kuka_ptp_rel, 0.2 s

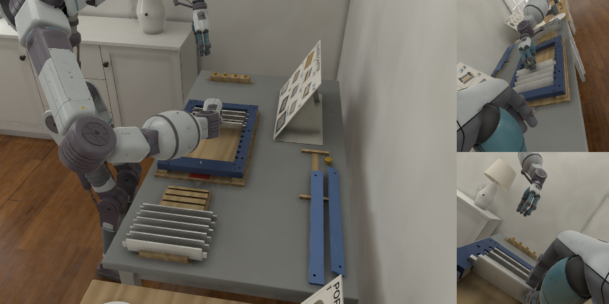R joints 56 47 -82 106 130 -28 -86, 480 31 869, 1 55 -84, -2 84 55, 0, tips 21 48 152, 29 68 154, 6 68 154. L joints 45 107 -69 128 122 -32 -66, 342 432 992, 1 0 -100, -46 89 0, 50, tips 22 -23 153, 29 -93 155, 6 -93 154. Torso joints 555. Base. Camera 757 -1329 1736, -13 80 -59, 99 16 0

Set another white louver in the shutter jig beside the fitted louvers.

R: PTP_REL {A1 -0.85, A2 -0.91, A3 0.25, A4 -1.01, A5 -0.27, A6 0.01, A7 -0.57}
L: GRIP(49.9)
